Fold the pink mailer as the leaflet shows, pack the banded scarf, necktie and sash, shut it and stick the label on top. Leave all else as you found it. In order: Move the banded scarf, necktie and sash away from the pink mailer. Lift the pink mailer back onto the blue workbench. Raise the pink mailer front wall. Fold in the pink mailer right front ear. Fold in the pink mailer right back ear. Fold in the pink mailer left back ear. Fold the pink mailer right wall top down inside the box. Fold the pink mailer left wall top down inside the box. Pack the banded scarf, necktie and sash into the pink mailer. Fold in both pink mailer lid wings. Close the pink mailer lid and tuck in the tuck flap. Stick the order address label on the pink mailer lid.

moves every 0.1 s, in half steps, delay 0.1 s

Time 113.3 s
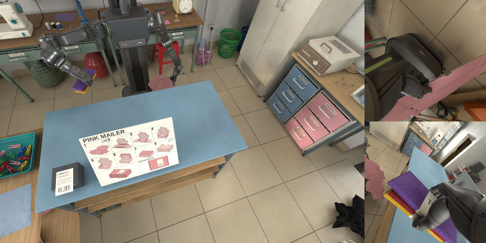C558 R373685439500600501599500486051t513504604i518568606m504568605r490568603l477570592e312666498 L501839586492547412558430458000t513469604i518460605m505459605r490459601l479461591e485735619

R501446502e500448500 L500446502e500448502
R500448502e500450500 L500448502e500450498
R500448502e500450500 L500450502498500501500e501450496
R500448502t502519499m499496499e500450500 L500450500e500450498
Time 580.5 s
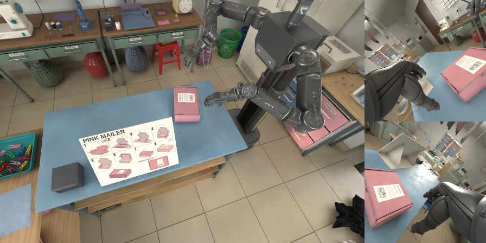C558 R530679478486598487416481449069t512497604i518577607m503580605r489581602l477580590e571633568 L555678395472596504596528496070t512502605i518419605m503419605r489419602l478421590e652654353

R493460593500498510500i500504498
R496472565i500504498
Rt500501500i500504498
R500496508i500503498
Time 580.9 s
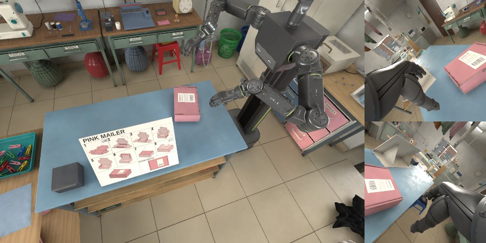C558 R528673493480597487418476448069t512497605i517577607m503580605r489581602l477580590e582631581 L559674393477597500597523504070t512502605i518419605m503419605r489419602l478421590e654651352

R500500500500500500500i500503498
Ri500503498
Ri500504498
R504498501i500504498
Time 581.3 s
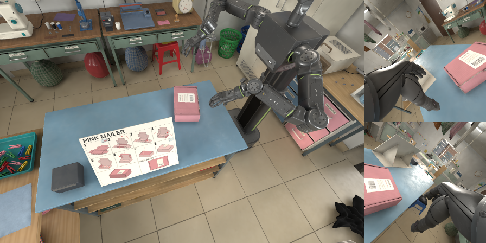C558 R528673493480597487418476448068t512498605i517577607m503580605r489581602l477580590e583631582 L559675393477597500597523504070t512502605i518419605m503419605r489419602l478421590e654651352

Ri500504498
Ri501504498
Ri501504498
Ri500503498 L502500499
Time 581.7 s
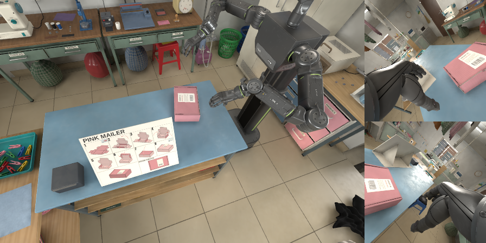C558 R528673493480597487418476448068t512498605i517577607m503580605r489581602l477580590e583631582 L559675393477597500597523504070t512502605i518419605m503419605r489419602l478421590e654651352

Ri500503498
Ri500503498
Ri500504498
Ri500504498
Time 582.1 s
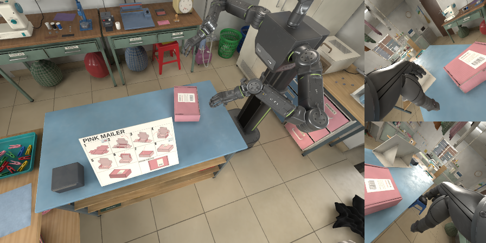C558 R528673493480597487418476448068t512498605i517577607m503580605r489581602l477580590e583631582 L559675393477597500597523504070t512502605i518419605m503419605r489419602l478421590e654651352

Ri500504498
Ri500504498
Ri500503498
Ri501503498
Ri501503498
Ri500504498
Ri500504498
Ri500504498
Ri500504498
Ri500504498
Ri500504498
Ri500503498
Ri501503498
Ri501503498
Ri500504498
Ri500504498
Ri500504498
Ri500504498
Ri500503498
Ri500503498
Ri500503498
Ri500504498
Ri501504498
Ri501504498
Ri500504498
Ri500504498
Ri500504498
Ri500503498
Ri500503498
Ri500503498
Ri500504498
done
